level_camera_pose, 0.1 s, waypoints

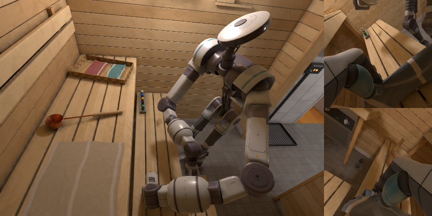R 293 1028 387, -2 100 -2, 7 -2 -100, 0, tips 20 45 154, 30 62 154, 6 60 154. L 41 1025 372, -8 100 2, 7 2 -100, 0, tips 21 -45 154, 30 -63 155, 6 -60 154. Base. Camera 1230, 8 69 72, 99 -11 0
R573757347498600498507498400000t500500500i500500500m500500500 L510756343492600502507502400000t500500500i500500500m500500500 B500500500

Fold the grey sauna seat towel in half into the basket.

R572753347498600497508497400000t502514496i499493497m500497498 L510752342494600502506502400000t502485495i499509497m500503499
